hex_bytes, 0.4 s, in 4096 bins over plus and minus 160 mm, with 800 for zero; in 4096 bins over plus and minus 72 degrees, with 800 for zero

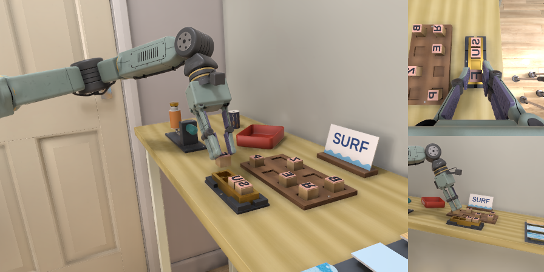R 24 217 645, 19 85 -49, -93 0 -36, 25. Camera 303, -2 28 96, 100 7 0

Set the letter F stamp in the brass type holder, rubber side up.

7988018AC8078007F5DFF
